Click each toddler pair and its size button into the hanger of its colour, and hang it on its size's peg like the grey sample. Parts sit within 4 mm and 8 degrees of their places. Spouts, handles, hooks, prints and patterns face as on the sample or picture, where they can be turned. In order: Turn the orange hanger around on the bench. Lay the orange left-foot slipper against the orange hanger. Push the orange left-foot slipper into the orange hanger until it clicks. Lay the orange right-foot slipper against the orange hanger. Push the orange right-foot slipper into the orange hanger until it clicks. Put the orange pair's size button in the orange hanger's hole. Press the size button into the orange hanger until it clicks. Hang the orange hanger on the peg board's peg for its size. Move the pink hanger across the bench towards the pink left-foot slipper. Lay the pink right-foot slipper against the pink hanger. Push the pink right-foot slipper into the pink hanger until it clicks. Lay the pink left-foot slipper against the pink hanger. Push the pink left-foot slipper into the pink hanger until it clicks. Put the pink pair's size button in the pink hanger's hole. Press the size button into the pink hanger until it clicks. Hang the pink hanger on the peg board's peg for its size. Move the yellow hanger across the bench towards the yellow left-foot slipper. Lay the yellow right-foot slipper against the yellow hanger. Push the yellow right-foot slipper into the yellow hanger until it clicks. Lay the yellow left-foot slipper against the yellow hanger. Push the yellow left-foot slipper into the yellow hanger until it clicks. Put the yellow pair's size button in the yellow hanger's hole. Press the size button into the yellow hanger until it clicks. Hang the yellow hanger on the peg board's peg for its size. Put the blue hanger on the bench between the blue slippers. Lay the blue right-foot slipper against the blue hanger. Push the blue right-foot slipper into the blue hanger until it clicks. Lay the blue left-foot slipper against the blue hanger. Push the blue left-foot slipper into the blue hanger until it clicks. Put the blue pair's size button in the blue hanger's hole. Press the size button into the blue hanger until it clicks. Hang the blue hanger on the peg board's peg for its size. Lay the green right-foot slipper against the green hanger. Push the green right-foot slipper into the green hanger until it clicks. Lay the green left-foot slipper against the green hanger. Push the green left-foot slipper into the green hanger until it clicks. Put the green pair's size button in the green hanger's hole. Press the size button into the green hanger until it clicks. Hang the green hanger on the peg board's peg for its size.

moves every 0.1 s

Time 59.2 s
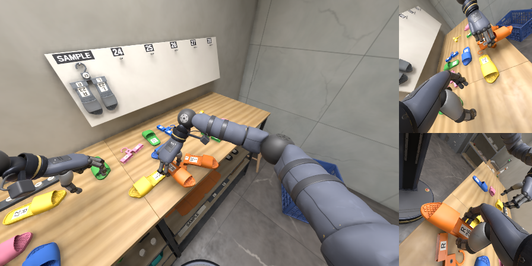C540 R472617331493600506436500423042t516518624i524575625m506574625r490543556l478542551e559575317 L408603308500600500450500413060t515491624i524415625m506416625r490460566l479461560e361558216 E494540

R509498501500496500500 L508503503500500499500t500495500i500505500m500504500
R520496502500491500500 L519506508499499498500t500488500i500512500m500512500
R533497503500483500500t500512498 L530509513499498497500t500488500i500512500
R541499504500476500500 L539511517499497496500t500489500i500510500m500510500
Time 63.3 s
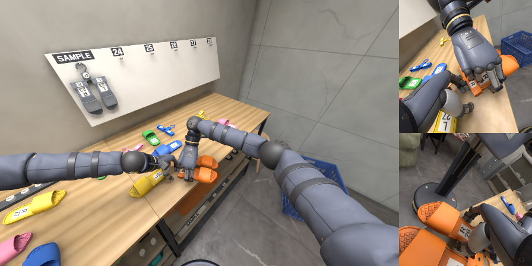C540 R491631334493600501480499402053t515511624i524579625m506578626r490543556l478542551e559580316 L471631334526596491468500405030t515476625i523431625m507431625r490460566l479461560e382557282 E494540

Rt500501500i500501500m500501500
R500498500t500499500i500502500m500502500 Li501499500
R500492500t500498500i500503500m500503500e501493502
R501483500t500498500i500503500m500503500
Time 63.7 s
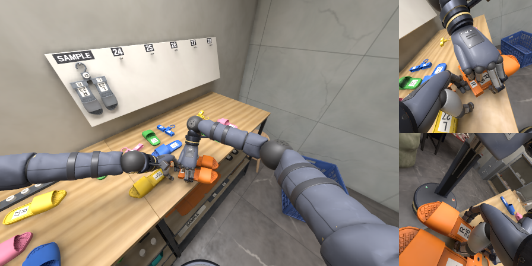C540 R491631334493600500480499402057t516509625i524581626m506580626r490543556l478542551e560579316 L472631334526596491467500405030t515476625i524431626m506431625r490460566l479461560e382557282 E494540

R504473501t500499500m500504500r500499501l500499501
R509468502t500501500r500499502 Li499500500m499498500
R524477504500500501500r500498506l500499504
R540488506t499502500m500500499r500499504e534494497
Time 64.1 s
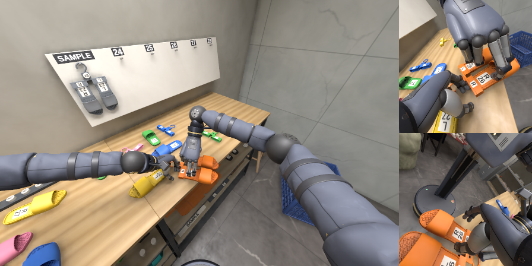C540 R494619335493600501480499402060t516508625i524583626m506584626r490542557l478541552e566574317 L472631334526596491467500405030t515476625i524431626m506430625r490460566l479461560e383558282 E494540

R547496506500500501500l501499506e539495494
R548499507501500501500r500498503
R547503507501500501500r500498503l501499504
R544507506500500501500r500499503 Lm501499501
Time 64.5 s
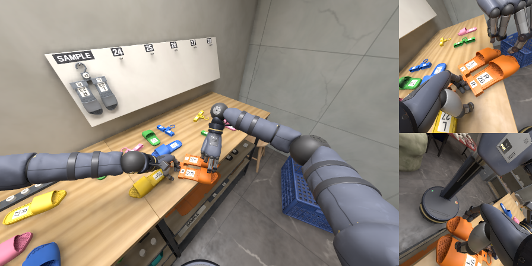C540 R514618337491600502480500402059t515510625i524583626m506583625r490540562l478539558e582573313 L472631334526596491467500405030t515476625i523431626m506430625r490460566l479461560e382558282 E494540

R534519505500499501500r500500502
R523529503
R511530501r500501501
R503523501r500501501e500506498 Lm500499501
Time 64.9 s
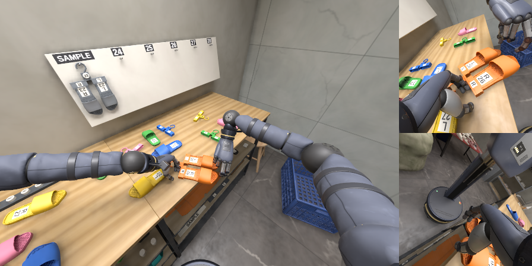C540 R527628339490599502480500402059t515510625i524583626m506583625r490539565l479539559e589577309 L472631334526596491467500405030t515476625i523431626m506431625r490460566l479461560e382558282 E494540

R496514501r500501501
R491506502
R488503502 Lm500499501
R487501503
